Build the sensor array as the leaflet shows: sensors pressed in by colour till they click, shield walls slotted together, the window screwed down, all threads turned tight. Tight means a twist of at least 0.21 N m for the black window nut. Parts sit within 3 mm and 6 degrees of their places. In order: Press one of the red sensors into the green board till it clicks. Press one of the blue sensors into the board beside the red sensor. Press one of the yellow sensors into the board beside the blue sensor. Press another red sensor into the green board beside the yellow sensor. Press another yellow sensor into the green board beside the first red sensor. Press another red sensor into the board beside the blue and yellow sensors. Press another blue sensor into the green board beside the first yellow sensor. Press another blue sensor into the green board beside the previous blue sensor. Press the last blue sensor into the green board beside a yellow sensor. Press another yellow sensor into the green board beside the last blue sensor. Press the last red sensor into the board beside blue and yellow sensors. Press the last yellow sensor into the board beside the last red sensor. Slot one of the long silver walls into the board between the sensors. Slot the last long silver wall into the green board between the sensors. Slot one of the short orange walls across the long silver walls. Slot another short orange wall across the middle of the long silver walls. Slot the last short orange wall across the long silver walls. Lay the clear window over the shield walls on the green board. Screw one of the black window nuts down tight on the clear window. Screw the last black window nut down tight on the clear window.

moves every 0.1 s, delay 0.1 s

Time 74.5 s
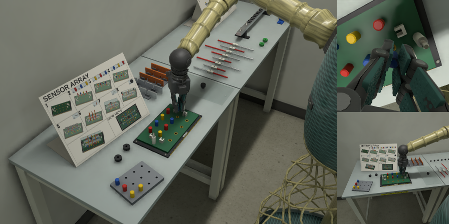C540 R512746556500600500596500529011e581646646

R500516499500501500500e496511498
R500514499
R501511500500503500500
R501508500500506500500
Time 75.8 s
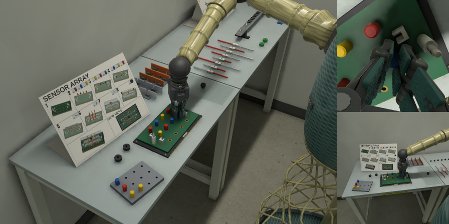C540 R512754556500600500598500519011e579651645

R500497500
hold
hold
R500496499500500500513
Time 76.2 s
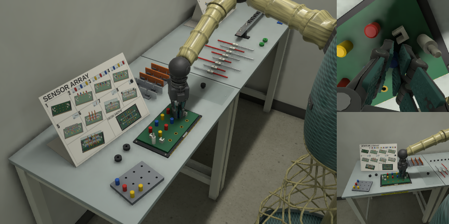C540 R512754556500600500598500519011e579650645

hold
hold
R500500500
R500496500
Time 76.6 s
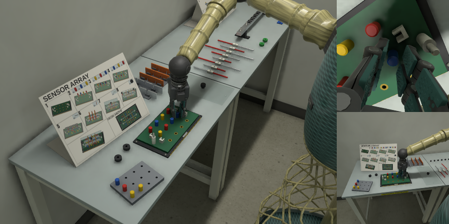C540 R512753556500600500598500519024e579650645

R500487500
R500475498
R499464496500498500500e504486501
R492464486500496500500e496487494
